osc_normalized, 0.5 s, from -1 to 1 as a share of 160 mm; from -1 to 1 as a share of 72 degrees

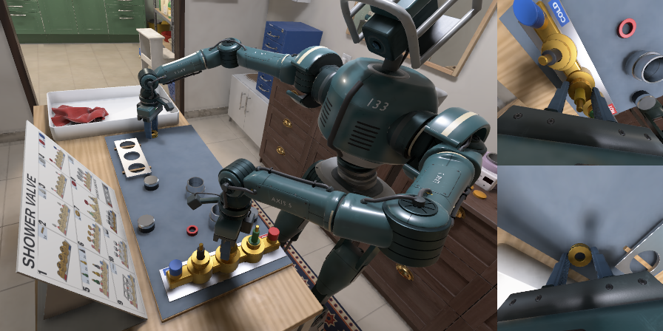R 449 -578 27, 0 1 -100, 69 72 1, 41. L 473 51 79, 0 1 -100, -74 -67 0, 41. Base. Camera 738 408 649, -50 -63 -59, -83 54 13

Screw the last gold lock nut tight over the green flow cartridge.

[0.000, 0.000, 0.000, 0.000, 0.000, 0.000, 0.46, 0.000, 0.000, 0.000, 0.001, 0.000, -0.018, 0.03, 0.000, 0.000, 0.000]
